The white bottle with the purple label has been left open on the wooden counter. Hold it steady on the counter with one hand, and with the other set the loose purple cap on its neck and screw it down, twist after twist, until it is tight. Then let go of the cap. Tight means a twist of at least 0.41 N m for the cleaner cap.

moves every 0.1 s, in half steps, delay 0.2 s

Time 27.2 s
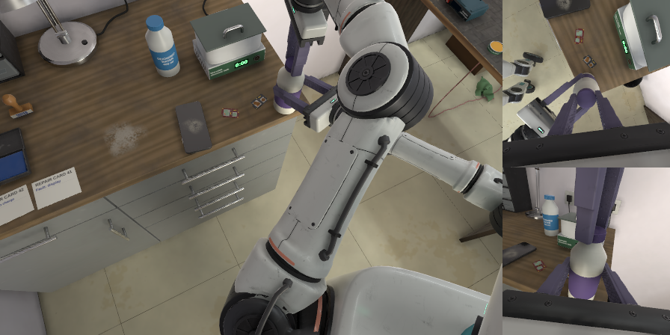C567 R531670384440535572576500564064e626630286 L533651381500600500480500598039e544575308

hold
L500502500
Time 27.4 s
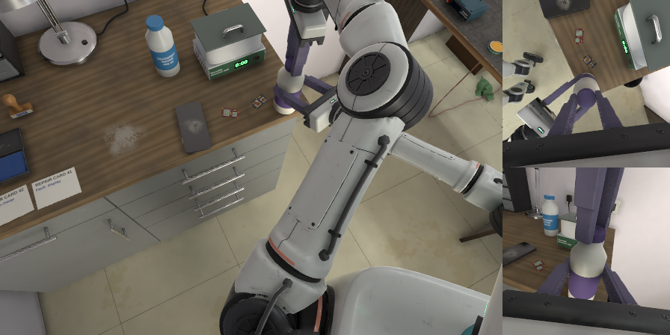C567 R531670384440535572577500564064e626630286 L533651381501600500480500598039e544575308

R500502500 L500502502
R500502500
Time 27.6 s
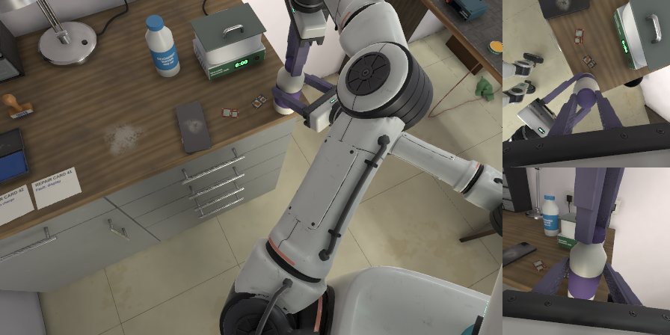C567 R531669384439535571576500565096e626629286 L533651381500600500482500598039e544575308

hold
hold
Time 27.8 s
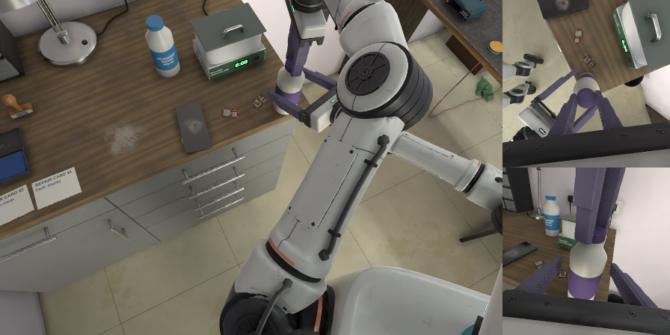C567 R531670384438535571575500566104e626629286 L533651381500600499482501598039e544575308

R505500495
R512498486
